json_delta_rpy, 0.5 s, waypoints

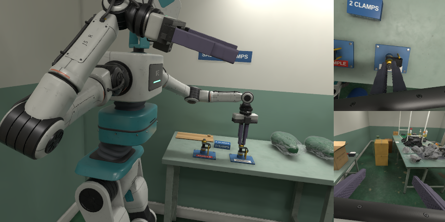R 398 -379 1303, 96 -1 -29, -4 -99 -11, 128. L 549 422 841, 0 0 -100, 96 29 0, 12. Base. Camera 376 -888 1285, -20 95 -22, 98 21 5

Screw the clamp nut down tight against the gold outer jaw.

{"right": {"position": {"x": 0.7, "y": 1.0, "z": -0.5}}, "left": {"position": {"x": 0.0, "y": 0.1, "z": 0.2}, "rotation": {"roll": 0.0, "pitch": 0.0, "yaw": -61.2}, "grip": 0.00}, "base": {"forward": -0.1, "left": 0.0, "turn_left": 0.0}}
